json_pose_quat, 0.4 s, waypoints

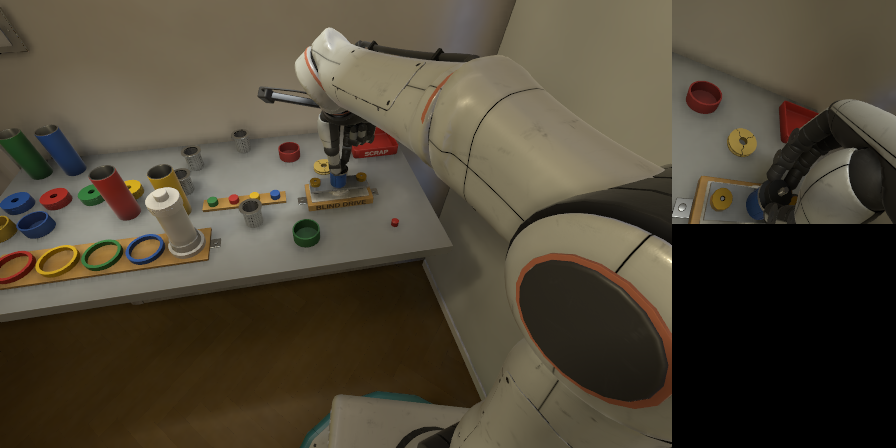R 607 218 111, 1 0 -100, 99 -13 1, 23, tips 19 44 176, 35 86 178, 9 90 178, -14 61 79, -31 59 72. Base. Camera 20 165 556, 66 6 -74, 10 -100 0
{"arm": {"position": [0.607, 0.218, 0.111], "rotation": [0.002, 0.752, 0.659, 0.003], "gripper": 0.023, "thumb": [0.019, 0.044, 0.176], "index": [0.035, 0.086, 0.178], "middle": [0.009, 0.090, 0.178], "ring": [-0.014, 0.061, 0.079], "little": [-0.031, 0.059, 0.072]}, "base": [0.000, 0.000, 0.000]}

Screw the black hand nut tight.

{"arm": {"position": [0.607, 0.216, 0.113], "rotation": [0.001, 0.754, 0.657, 0.002], "gripper": 0.031, "thumb": [0.019, 0.039, 0.176], "index": [0.034, 0.091, 0.178], "middle": [0.009, 0.095, 0.178], "ring": [-0.015, 0.061, 0.079]}}
